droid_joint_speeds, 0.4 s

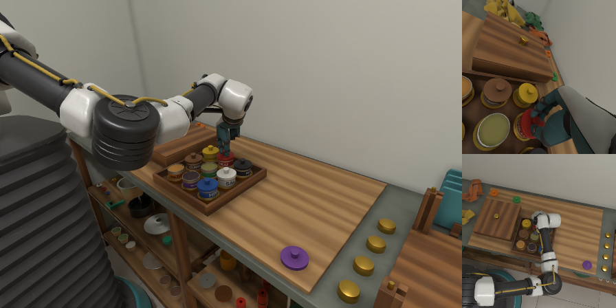R joints 1 65 99 87 -63 -38, 430 -445 86, 0 0 -100, 75 66 0, 9, tips 14 32 124, 24 55 126, 6 57 125, -10 43 56, -22 42 51. Torso joints 352. Base. Camera -217 -825 456, 78 43 -45, 47 -88 -3

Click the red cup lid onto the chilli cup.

[0.01, -0.05, -0.02, -0.03, -0.02, -0.02, 1.00, -0.005, -0.034, 0.012, 0.007, 0.020, 0.009, 0.001, 0.011, 0.006, 0.000, 0.000, 0.000, 0.000, 0.000, 0.000, 0.000, 0.000, 0.000, 0.000]
